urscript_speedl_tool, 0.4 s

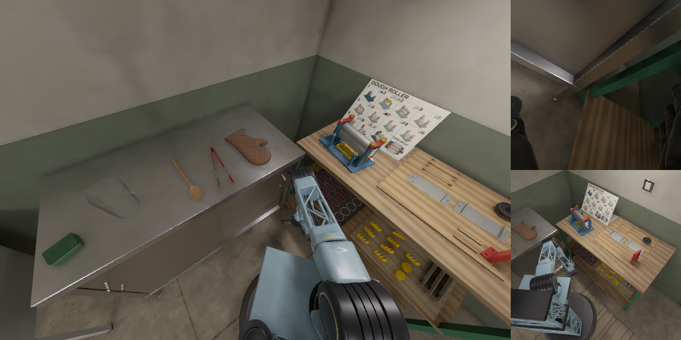R 289 1241 568, -24 54 81, 58 -59 56, 152, tips 0 -113 163, 30 109 169, 0 109 169, -30 109 168. Base. Head 17 52. Camera 1594, 1 79 61, 100 -1 0

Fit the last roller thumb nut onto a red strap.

speedl(in_tool([-0.055, -0.052, 0.050, 0.00, 0.00, 0.00]), a=5)
rq_move(0)
set_thumb([0.000, 0.000, 0.000])
set_index([0.000, 0.000, 0.000])
set_middle([0.000, 0.000, 0.000])
set_ring([0.000, 0.000, 0.000])
set_base([0.000, 0.000, 0.000])
set_head([0.00, 0.00])
